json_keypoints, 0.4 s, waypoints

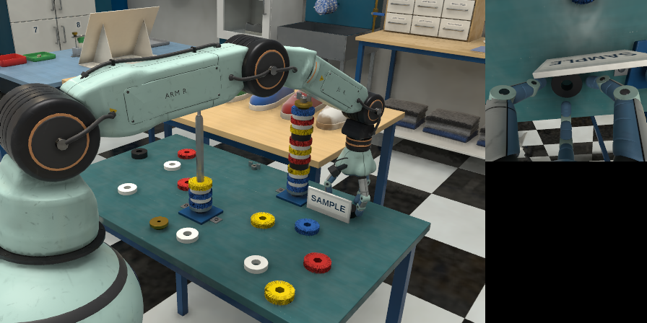R 654 -154 27, 0 -1 -100, 60 80 0, 58, tips 0 -43 146, 37 22 146, -21 12 147. Base. Camera -340 -626 612, 70 58 -41, 65 -76 2
{"arm": {"points": [653.2, -153.7, 147.2, 630.6, -185.7, 27.3, 677.0, -123.1, 27.1], "thumb": [0.0, -43.0, 146.2], "index": [37.4, 21.5, 146.4], "middle": [-21.4, 12.3, 146.5]}, "base": [0.0, 0.0, 0.000]}

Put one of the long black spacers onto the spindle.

{"arm": {"points": [652.7, -154.0, 138.3, 630.2, -186.2, 18.3, 676.7, -123.4, 18.2], "thumb": [0.0, -43.1, 146.2], "index": [37.9, 21.7, 146.7], "middle": [-21.0, 12.2, 146.2]}, "base": [0.1, 0.1, 0.000]}
